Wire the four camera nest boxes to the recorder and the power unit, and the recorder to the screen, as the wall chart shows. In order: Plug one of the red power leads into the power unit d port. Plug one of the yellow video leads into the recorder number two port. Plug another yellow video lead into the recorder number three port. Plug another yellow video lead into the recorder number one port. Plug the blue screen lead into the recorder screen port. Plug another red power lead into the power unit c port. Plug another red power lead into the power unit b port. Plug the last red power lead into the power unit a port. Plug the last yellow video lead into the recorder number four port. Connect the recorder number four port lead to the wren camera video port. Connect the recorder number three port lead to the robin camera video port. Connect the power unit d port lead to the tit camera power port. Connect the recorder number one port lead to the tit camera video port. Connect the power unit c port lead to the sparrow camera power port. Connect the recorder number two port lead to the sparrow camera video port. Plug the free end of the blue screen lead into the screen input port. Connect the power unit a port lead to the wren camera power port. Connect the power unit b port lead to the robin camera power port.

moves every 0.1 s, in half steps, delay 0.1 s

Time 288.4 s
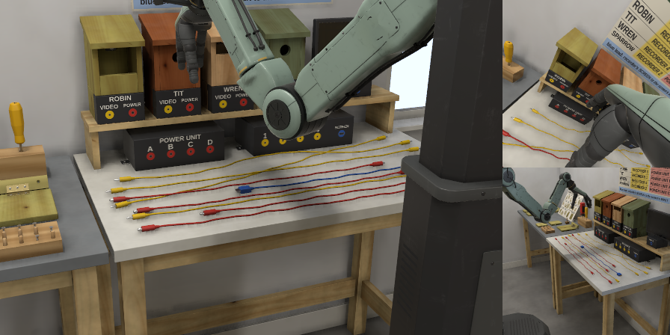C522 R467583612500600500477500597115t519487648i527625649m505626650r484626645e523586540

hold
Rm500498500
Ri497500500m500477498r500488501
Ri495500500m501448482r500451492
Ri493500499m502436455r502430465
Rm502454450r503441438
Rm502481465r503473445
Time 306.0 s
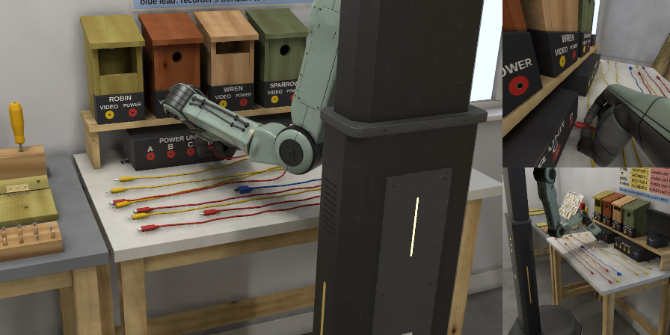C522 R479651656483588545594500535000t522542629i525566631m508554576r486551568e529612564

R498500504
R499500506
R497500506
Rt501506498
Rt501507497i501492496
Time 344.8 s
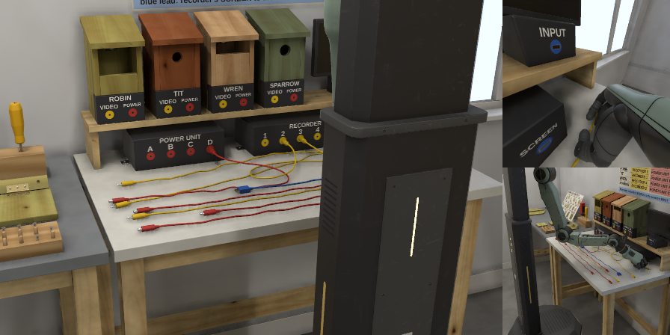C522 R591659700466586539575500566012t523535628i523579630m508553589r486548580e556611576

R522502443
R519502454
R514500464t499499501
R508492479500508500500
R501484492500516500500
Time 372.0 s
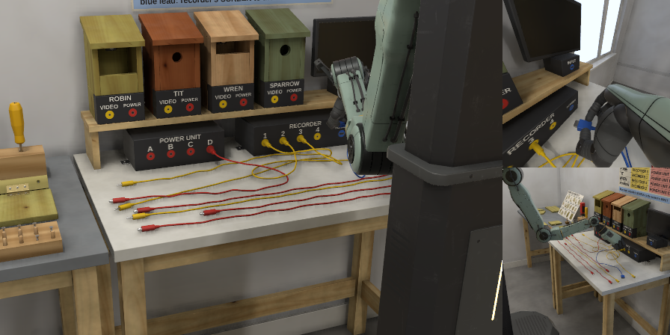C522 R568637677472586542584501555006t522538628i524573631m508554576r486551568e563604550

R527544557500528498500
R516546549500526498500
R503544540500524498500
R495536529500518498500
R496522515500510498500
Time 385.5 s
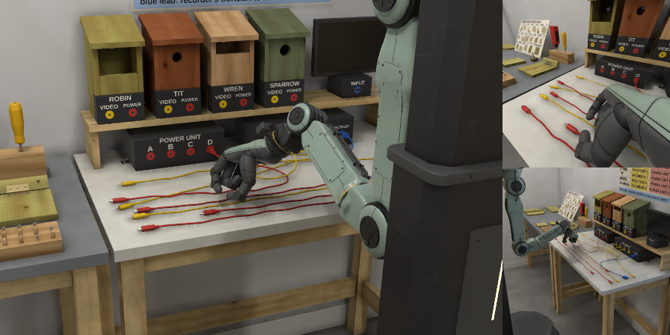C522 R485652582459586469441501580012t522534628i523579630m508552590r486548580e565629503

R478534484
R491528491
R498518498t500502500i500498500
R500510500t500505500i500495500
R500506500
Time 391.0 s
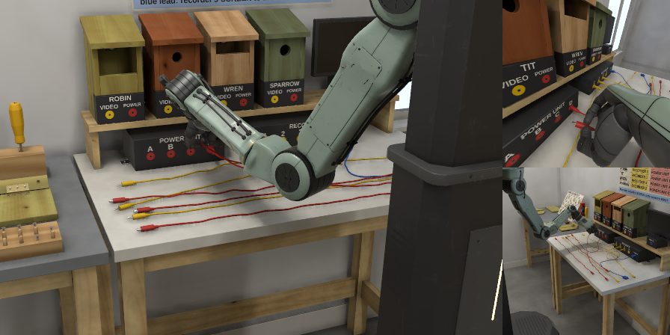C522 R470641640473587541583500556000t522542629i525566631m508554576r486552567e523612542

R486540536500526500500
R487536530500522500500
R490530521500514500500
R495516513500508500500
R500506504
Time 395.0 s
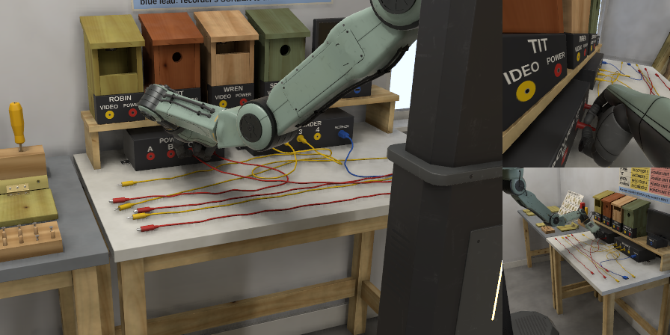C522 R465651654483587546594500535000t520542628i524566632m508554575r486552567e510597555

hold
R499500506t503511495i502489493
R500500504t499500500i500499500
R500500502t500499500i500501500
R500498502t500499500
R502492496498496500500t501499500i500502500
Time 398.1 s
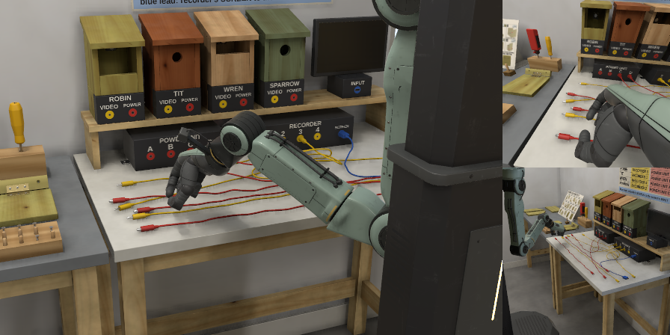C522 R458647562451586488476500597012t522534629i523579631m508553590r486549580e569628502

R494520497498492502500
R498510500500496500500
R500504500
hold
hold
R496502498
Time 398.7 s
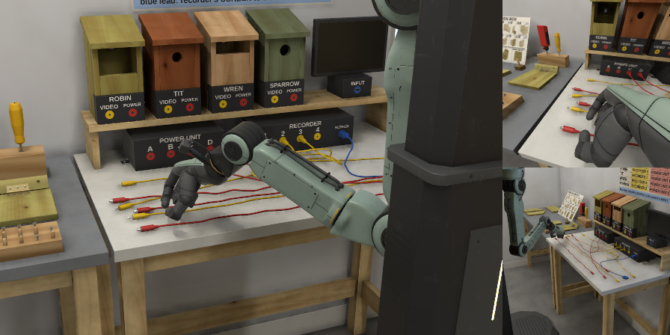C522 R457650562451586486472500596012t522534629i523579631m508553590r486549580e570628502

R477514493
R458526487
R458534487
R471536491
R487528495
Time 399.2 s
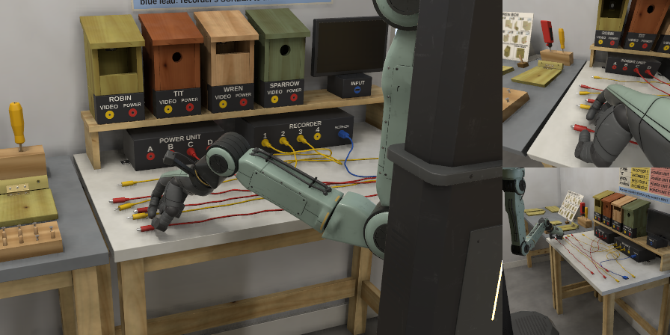C522 R449657559451586486472500596012t522534629i523579631m508553590r486549580e566629504

R498518498t500501500i500498500
R500512500t501504500i501495500
Ri501495500
R500504500t500504500i501495500
Ri500495500
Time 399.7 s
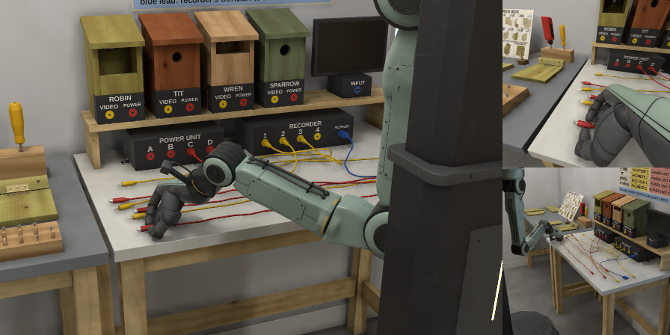C522 R448660559451586486472500596006t523538629i524574631m508553590r486549580e566629504

Ri500495500
Rt499502500i500495500
Rt499502500i501495500
Rt499504500i501495500
Rt499500500i500499499
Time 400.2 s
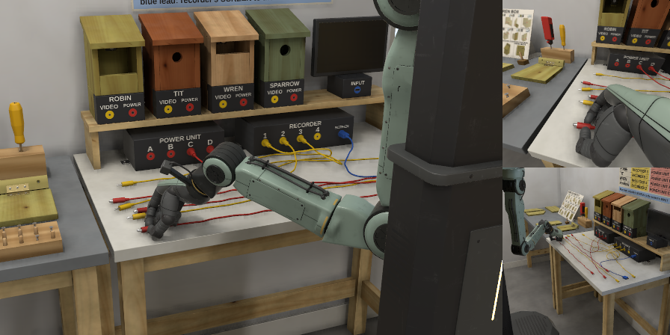C522 R448660559451586486472500596001t523540629i525567631m508553590r486549580e566629504

Rt500504498i501495497m500500498r500500498
R500498502t500508496i501492495m500499496r500500496
R502488502500502500500t500511496i502490495
R506472501500506500500t500509496i501492496m500500496r500500496
R510460503500510500500t500505498i501495498m500500496r500500497
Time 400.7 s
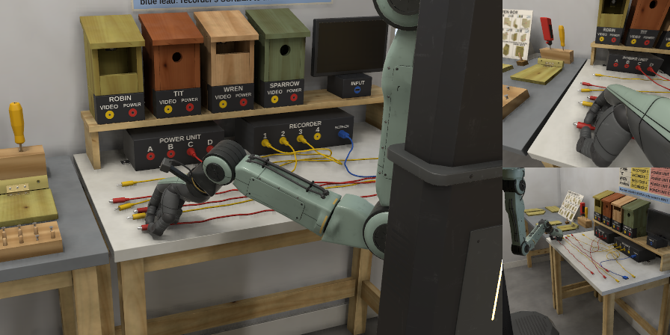C522 R449657559450586487474500597000t523541628i525566630m508552585r486549576e566629504

R517452504500516500500t500504498i501496498m500500496r500500497
R523452505500522500500m500500496r500501497
R521464506500520500500t500506497i501494497m500500496r500501497
R514476502500514500500t500507497m500500496r500501497
R508486501500508500500t500508496i501493496r500501497
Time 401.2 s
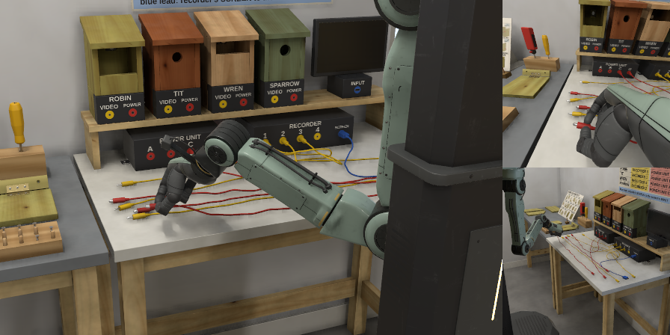C522 R454646561448586495490500600000t522541629i525566631m508552579r486550571e566629504

R502492502500504500500t500505498i501496498m500501498r500501497
R500498502500502498500m500501498r500501498
Rm500502499r500501499
Rm500501499
hold
hold
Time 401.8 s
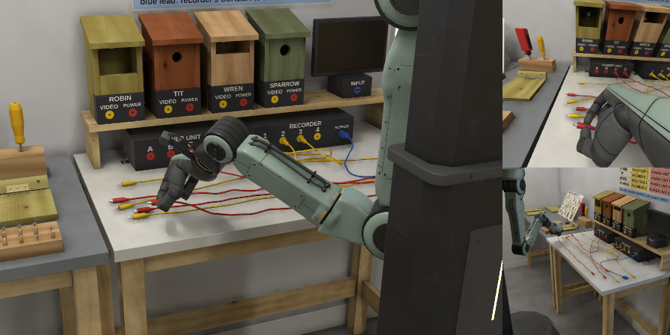C522 R454645561449586496492500600000t522541629i525566631m508554576r486551568e565629505

R502486502498508500500
R501472506498516500500
R500462520498524498500i501495498
R500456538498532498500t501506497i501494497
R501462562498536498500t501508496i501493496
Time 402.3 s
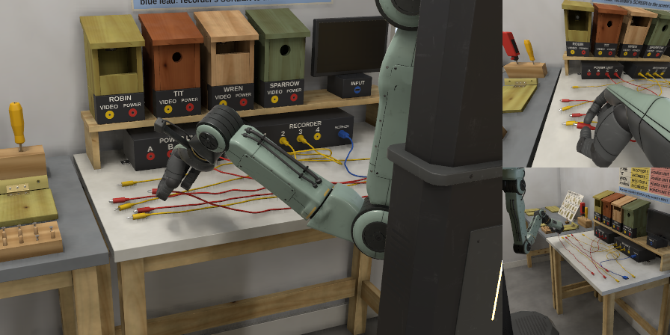C522 R455637566449586504510502599000t522541629i525566631m508554576r486551568e557628507

R501472582498534498500t501509496i501492496
R500482589498534498500i501491495
R502488588498536498500t501511495i502491495
R501492582498536498500
R501496576498536498500i502490495
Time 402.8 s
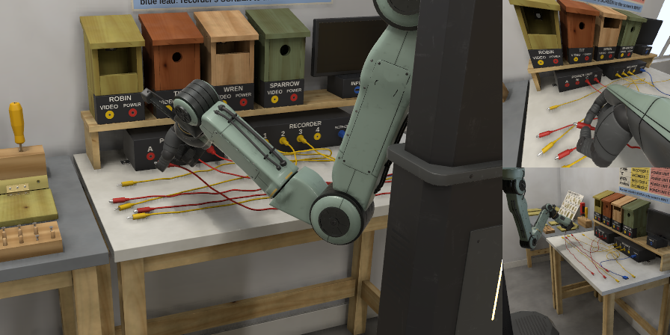C522 R455632590453587518543504590000t523541629i525566631m508554576r486551568e540625517

R502498570498536498500t501511495
R502500570500536498500
R500502570500536500500
R500504572498536500500
R501510578498534500500
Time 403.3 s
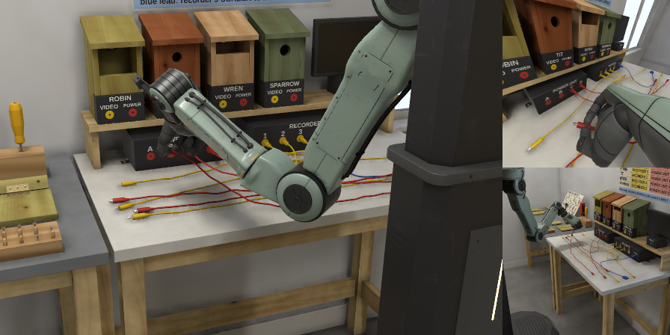C522 R456633610462587531571506570000t523541629i525565631m508554576r486551568e526618528

R501516582498534500500
R502524586498534500500
R500532585498530500500
R496536571498526500500
R492538557500522502500
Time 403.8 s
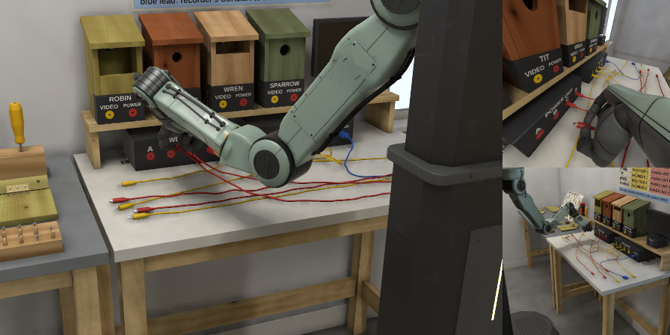C522 R457641633472588538588508546000t523541629i525565631m508554576r486551568e514607543

R491540549500520502500
R491540541498520500500
R490538533498518500500
R493530523500514502500
R495518513500508502500
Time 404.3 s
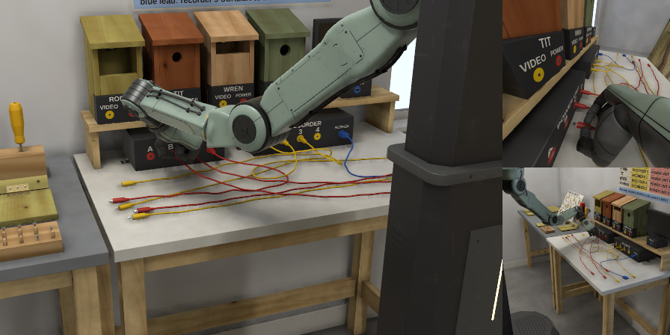C522 R455650644479588542595508530000t523541629i525565631m508554576r486551568e506596552

R498506504
Rt501509496i502491495
Rt500506497i501494497
Rt500505498
Ri500495497
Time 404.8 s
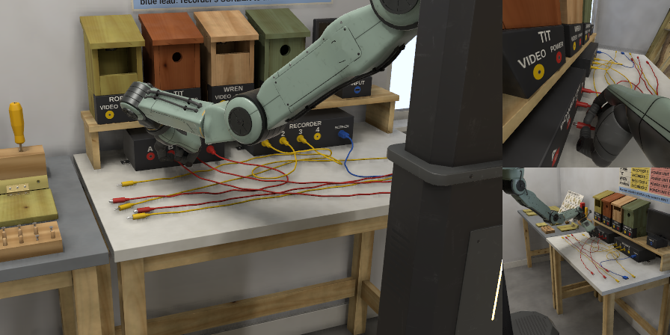C522 R455652645479588543596509528000t523541629i525565631m508554576r486551568e504593554

R500500500
hold
R498500502
R497498506
R495498507
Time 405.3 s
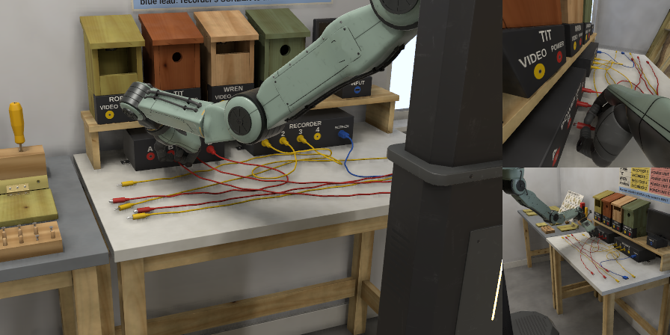C522 R454652645479588543595509528000t522541629i525566631m508554576r486551568e504593554

R497500506
R498500504
R498500504
R496500504
R496498504
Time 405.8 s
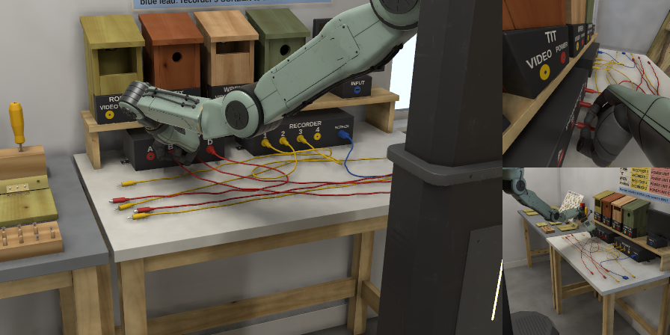C522 R453652647479588543596509528000t522541629i525566631m508554576r486551568e502590556

R498498504
Rt501507497i501494497
Ri502493496
Rt502509496i502492496
Rt502510496i502491495
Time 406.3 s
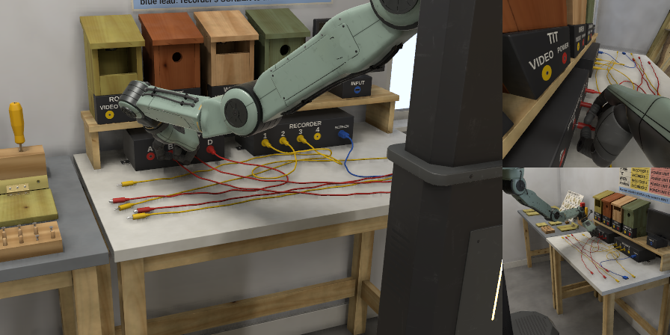C522 R453652647479588543595509528000t522541629i526566631m508554576r486551568e502590556

Rt502511495i501490494
Ri501489494
Rt503517491i503484490m500500501
R498498504t504520489i504481488
R497498508t504521489i505480487
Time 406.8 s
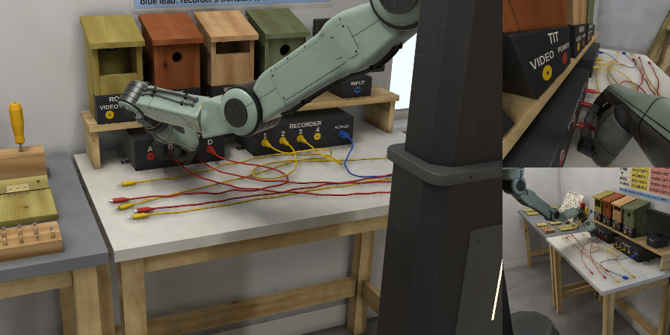C522 R453652647479588543595509528000t522542629i525566631m508554576r486551568e502589556

R497498512m500500499
R496498517
R494498519
R494498519
R494498519
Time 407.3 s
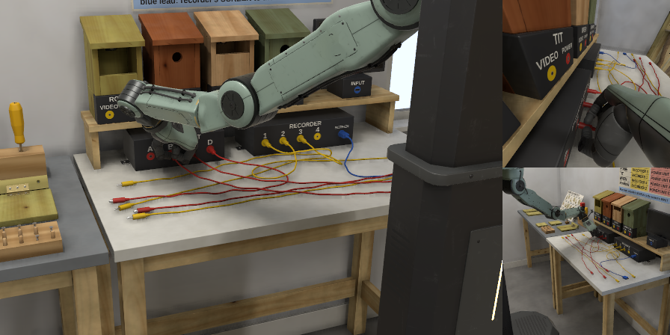C522 R452652649479588543595509528000t520542629i525566632m508554575r486551568e500585558

R496498515
hold
R497500510
R499500508
R499500506
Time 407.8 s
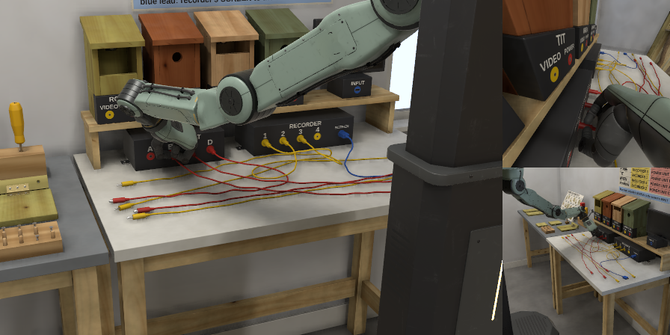C522 R452651650479588543595509528000t520542628i525566632m508554575r486551568e500585559

hold
hold
R501500506t503515493i503485491
R502500504t501504498i501495498
R502500502t500499500i500501500
hold
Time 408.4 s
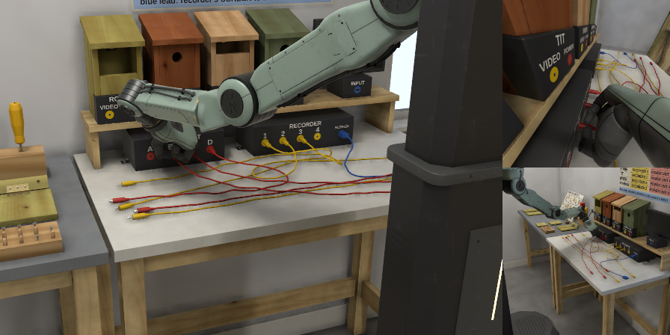C522 R452651650479588543595509528000t520542629i525566632m508554575r486551568e500586558

R502494498500496500500t500499500
R503486492500490500500i500501500
R508480483500486498500t500497500i499504500m500500501r500500501
R509476475502484498500t501493500i499509499m500499505r500498504
R511474469502482500500t502491502i499511499m500499507r500497507
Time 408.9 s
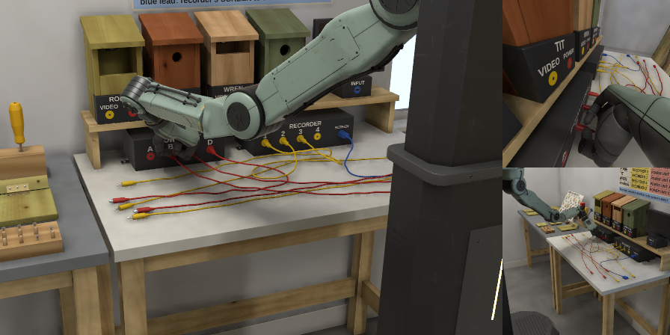C522 R453648647476588541593508536003t520539629i524569632m508554576r486551568e506596553

R510472465502478500500t502494500i499508499m500500507r500497508
R510470461502476500500t501498500m499500507r500499507
R509468453502472500500t501501499m499500506
R508470447502468498500t501502500m500499505r500501503
R504476445502464498500m500500502
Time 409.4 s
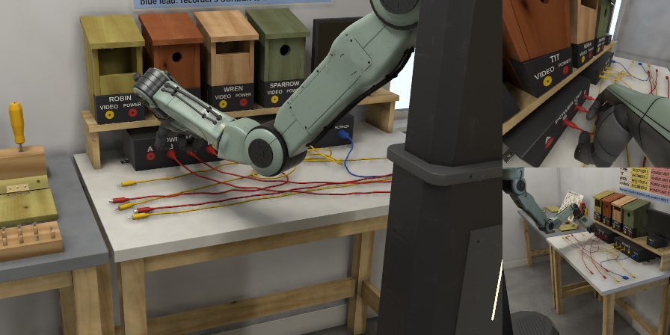C522 R455640637468588537584508554014t522532629i523579631m508553587r486548578e515607544

R500482448502464500500t500501500m500500502
R501488452502464500500m500500501
R501494456502464500500
R501496460502466500500
R502496462502466502500
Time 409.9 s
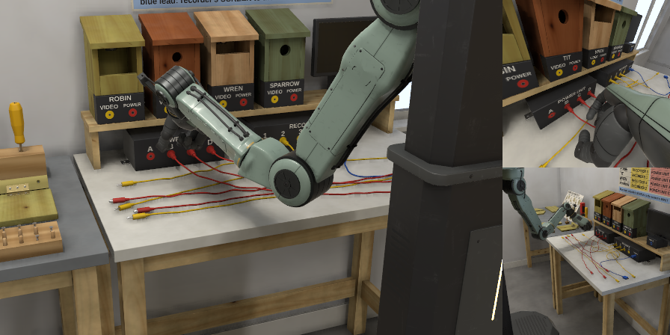C522 R455635621458587524558505581012t522534629i523579631m508552590r486549580e529619531

R502498464502464502500
R502498464502464500500
R502500464500464500500
R500502464500464502500
R500502462502466502500
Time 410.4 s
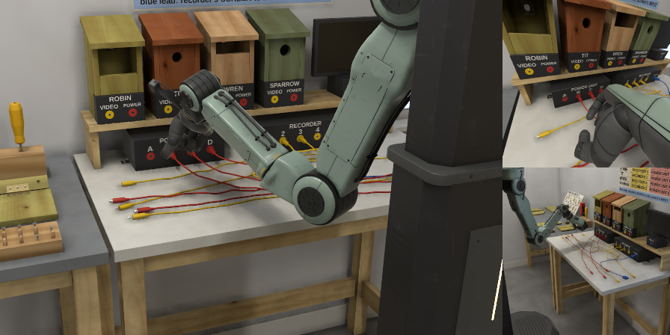C522 R455635610452587510527504596012t522534629i523579631m508552590r486549580e540624525

R501502460502466502500
R501504456500464502500
R501508452500464502500
R499512452502464502500
R497522452500466502500
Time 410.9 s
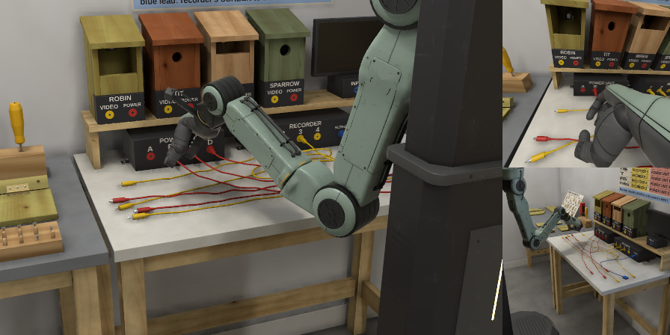C522 R455636597450586495493502600012t522534629i523579631m508552590r486549580e549626519

R493532457500466502500
R486544465500464502500
R483548476500468502500
R486544485500476502500
R491532493500484502500
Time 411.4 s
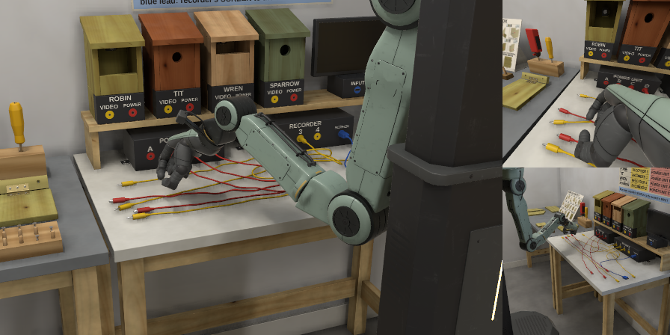C522 R452646587453586480462500592012t522534629i523579631m508552590r486549580e553627516

R494518497500490502500
R498508498
hold
hold
R500500500
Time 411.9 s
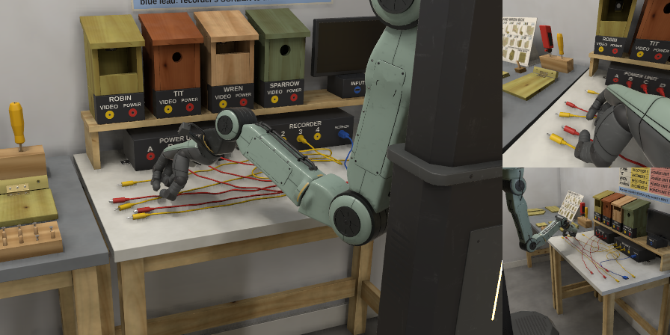C522 R450650586454586477456500590012t522534629i523579631m508552590r486549580e553627516

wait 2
R491506495496496498500t500501499i500498499
R481512488491492495500t500503499i500496499m500500498r500500498
R470520485489490493500t500501500i500499500m500501500r500499500
R466526484489488493500m500500501
R476528487491492495500m500500501r500500501
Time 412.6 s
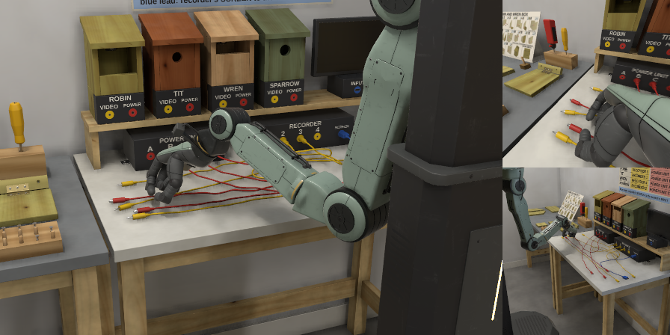C522 R447653583457586471452506587009t522536628i523577630m508552588r486549579e550627519

R489524491496496498500t500499500
R498518496
R500514500t500501500i500498500
R500510500t500505500i501495500
R500508500
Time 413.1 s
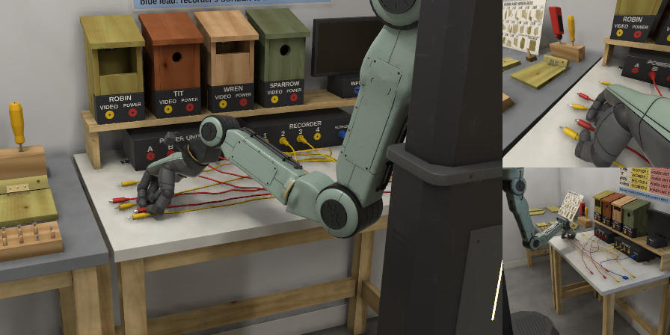C522 R443659581461585465448510585010t522536629i523577630m508552589r486549580e547626520

Ri501495500
Ri500495500
Rt500501500i500495500
Rt500501500i500495500
Rt500503500i501495500
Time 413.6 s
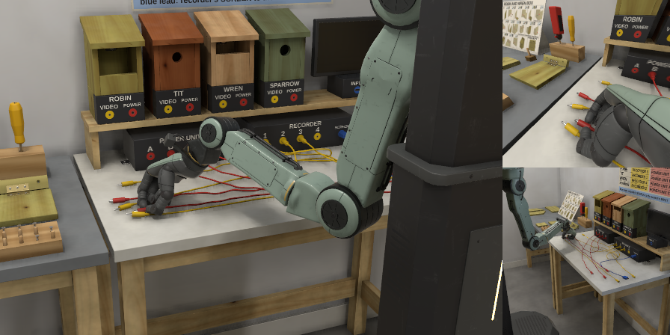C522 R443659581461585466448510585001t522540628i524569631m508552589r486548579e547626520

Rt500499500i500499500
Rt501504499i501496498m500500499r500500499
Rm500500497r500500497
Rm500500496
Rt500505498i500496498m500500496r500500497
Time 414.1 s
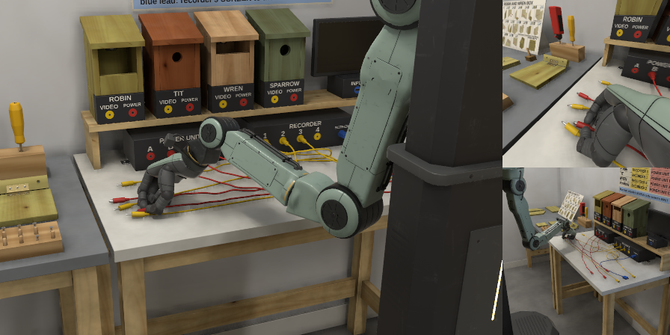C522 R443659581461585466448510585000t523541629i525567631m508552587r486549578e547626520

R502500498i500495498m500500496r500501497
R504490500t500506498m500500497r500501497
R506474503500506500500i501494497m500500497r500501497
R509460505500512500500m500500496r500501497
R515454506498518500500t501505498i501495497r500501497
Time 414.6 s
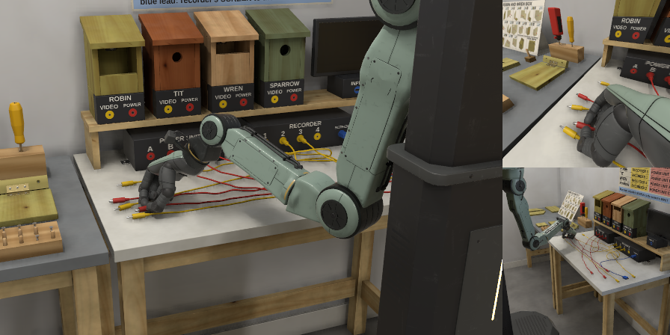C522 R444655582460585467451510587000t522542629i525567631m508552582r486550573e548626520

R519452512500522500500t501506498i501494497m500500496r500501497
R517462510500518500500t501507497i501493496m500501497r500501497
R513476507500514500500t501508497i502492496r500501497
R509486505500508498500t501507497i502493496m500501498
R504492502500504498500t501505498i501495497
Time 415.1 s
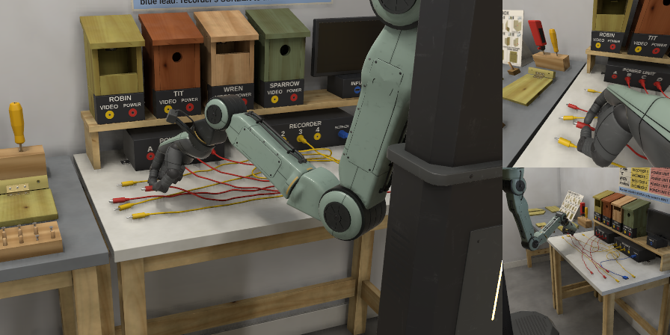C522 R448646584455585474466510593000t522542629i525567631m508553577r486552568e549626519

R500498502500502500500
hold
hold
hold
B504500500
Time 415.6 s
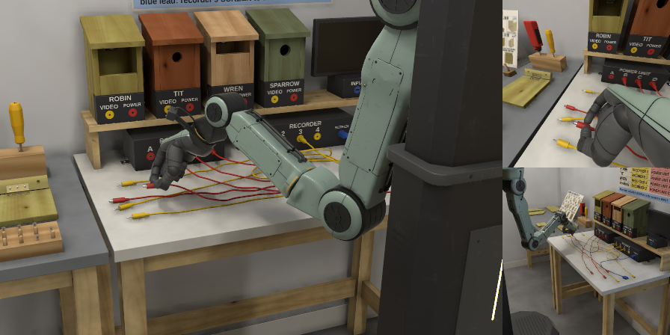C522 R449645585454585474467511594000t522542629i525567631m508554576r486552568e549626519

B515500500
B529500500
B537500500
B537500500
B529500500
